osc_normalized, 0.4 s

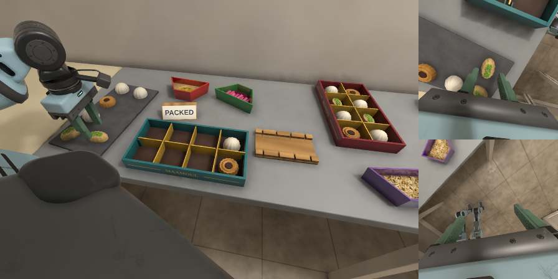R 396 -345 274, 0 0 -100, 0 -100 0, 110. L 307 514 56, 0 1 -100, -87 -49 -1, 43. Base. Camera 193 46 406, 55 39 -74, 58 -81 0

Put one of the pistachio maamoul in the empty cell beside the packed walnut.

[0.000, 0.000, 0.000, 0.000, 0.000, 0.000, -1.00, 0.000, 0.005, -0.158, -0.001, -0.002, 0.015, 0.30, 0.000, 0.000, 0.000]
